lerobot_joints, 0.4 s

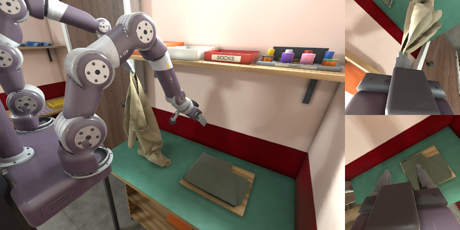R joints 13 19 27 105 0 -18 6, 558 -302 349, 70 -16 -70, -29 -95 -8, 70. L joints -20 -6 17 97 0 41 -131, 468 45 559, 48 -17 -86, -39 84 -38, 2. Torso joints 871. Base. Camera -112 -598 717, 75 50 -43, 56 -83 1
{"right_j1.pos": 12.8, "right_j2.pos": 19.3, "right_j3.pos": 27.3, "right_j4.pos": 105.5, "right_j5.pos": 0.1, "right_j6.pos": -17.8, "right_j7.pos": 6.1, "right_grip.pos": 74, "left_j1.pos": -19.6, "left_j2.pos": -5.8, "left_j3.pos": 16.9, "left_j4.pos": 96.7, "left_j5.pos": -0.4, "left_j6.pos": 41.4, "left_j7.pos": -130.9, "left_grip.pos": 2, "t1.pos": 871.5, "forward.pos": 0.0, "left.pos": 0.0, "turn_left.pos": 0.0}

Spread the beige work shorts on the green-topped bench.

{"right_j1.pos": 12.7, "right_j2.pos": 23.5, "right_j3.pos": 34.6, "right_j4.pos": 104.5, "right_j5.pos": -1.0, "right_j6.pos": -41.1, "right_j7.pos": 8.8, "right_grip.pos": 74, "left_j1.pos": -18.2, "left_j2.pos": -7.0, "left_j3.pos": 15.2, "left_j4.pos": 95.6, "left_j5.pos": -0.4, "left_j6.pos": 43.9, "left_j7.pos": -143.5, "left_grip.pos": 3, "t1.pos": 871.5, "forward.pos": 0.1, "left.pos": 0.0, "turn_left.pos": 0.0}
